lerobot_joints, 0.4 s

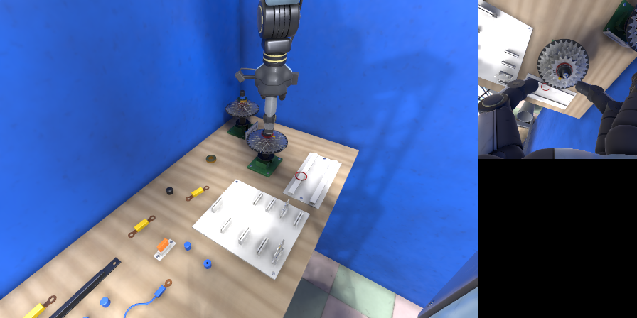R joints 6 58 -7 105 15 16 17, 678 -130 198, 2 -3 -100, 75 -66 4, 66, tips 0 -46 172, 30 124 157, 0 43 174, -30 125 157. Torso joints 859. Camera 184 282 597, 64 -39 -66, -53 -85 -1
{"j1.pos": 5.7, "j2.pos": 58.1, "j3.pos": -6.8, "j4.pos": 104.9, "j5.pos": 15.2, "j6.pos": 16.2, "j7.pos": 17.4, "grip.pos": 44, "thumb_x.pos": 0.0, "thumb_y.pos": -46.2, "thumb_z.pos": 171.6, "index_x.pos": 30.3, "index_y.pos": 124.5, "index_z.pos": 156.8, "middle_x.pos": 0.0, "middle_y.pos": 43.4, "middle_z.pos": 173.9, "ring_x.pos": -30.3, "ring_y.pos": 124.6, "ring_z.pos": 157.2, "t1.pos": 858.9}

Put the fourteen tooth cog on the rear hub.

{"j1.pos": 6.0, "j2.pos": 52.9, "j3.pos": -2.6, "j4.pos": 116.7, "j5.pos": 3.7, "j6.pos": 9.5, "j7.pos": 2.6, "grip.pos": 50, "thumb_x.pos": 0.0, "thumb_y.pos": -51.3, "thumb_z.pos": 176.1, "index_x.pos": 30.3, "index_y.pos": 123.7, "index_z.pos": 157.6, "middle_x.pos": 0.0, "middle_y.pos": 49.2, "middle_z.pos": 178.4, "ring_x.pos": -30.3, "ring_y.pos": 124.5, "ring_z.pos": 157.2, "t1.pos": 858.7}
